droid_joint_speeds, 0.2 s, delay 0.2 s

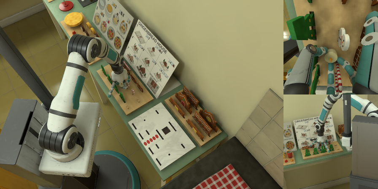R joints -77 58 94 0 28 91, 182 530 43, 0 0 -100, 97 -25 0, 39, tips 0 -28 147, 112 -37 129, 16 22 147, -16 22 147, -112 -36 130. Torso joints 865. Base. Camera 463 -302 1370, -9 50 -86, 99 9 -6

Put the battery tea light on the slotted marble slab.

[0.00, 0.00, 0.00, 0.00, 0.00, 0.00, 0.88, 0.000, 0.005, -0.012, -0.006, 0.005, 0.008, -0.007, -0.007, -0.012, 0.006, -0.008, -0.012, 0.006, 0.000, 0.006, 0.000, 0.000, 0.000, 0.00]
